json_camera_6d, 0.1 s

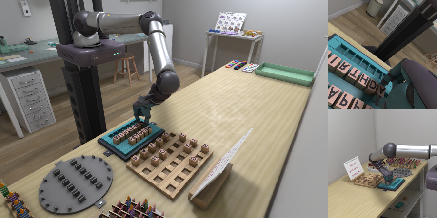R -89 58 802, -3 86 51, -77 -34 53, 6, tips 16 32 124, 16 62 125, 7 45 62, -10 43 56, -22 41 51. Camera 503, 2 -86 -51
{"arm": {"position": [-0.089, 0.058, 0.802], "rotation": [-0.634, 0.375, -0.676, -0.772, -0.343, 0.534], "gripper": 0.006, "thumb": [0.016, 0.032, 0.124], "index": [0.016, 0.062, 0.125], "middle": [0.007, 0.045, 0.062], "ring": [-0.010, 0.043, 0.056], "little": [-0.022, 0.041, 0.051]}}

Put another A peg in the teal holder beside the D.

{"arm": {"position": [-0.090, 0.058, 0.802], "rotation": [-0.635, 0.377, -0.674, -0.772, -0.344, 0.535], "gripper": 0.000, "thumb": [0.016, 0.037, 0.122], "index": [0.016, 0.057, 0.124], "middle": [0.007, 0.046, 0.062], "ring": [-0.011, 0.043, 0.056], "little": [-0.022, 0.041, 0.051]}}
